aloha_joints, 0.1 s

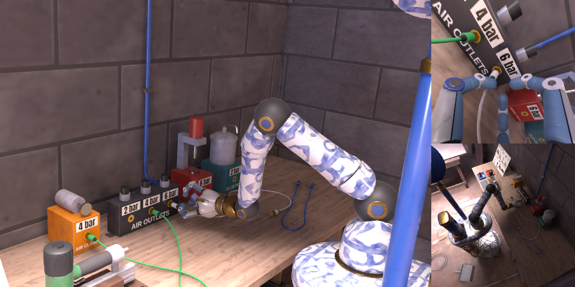R joints -26 51 -20 124 8 -68 74, 658 60 72, 98 4 -22, 14 -86 49, 26, tips 0 -21 133, 18 11 132, -18 10 132. Torso joints 535. Base. Camera -313 1124 693, 60 -75 -28, -77 -64 6
[-0.456, 0.883, -0.345, 2.161, 0.134, -1.182, 1.293, 0.18, 0.000, -0.021, 0.133, 0.018, 0.011, 0.132, -0.018, 0.010, 0.132, 0.535, 0.000, 0.000, 0.000]

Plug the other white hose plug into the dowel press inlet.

[-0.378, 0.769, -0.412, 2.314, -0.137, -1.233, 1.343, 0.18, 0.000, -0.021, 0.133, 0.019, 0.011, 0.132, -0.019, 0.010, 0.132, 0.535, 0.000, 0.000, 0.000]
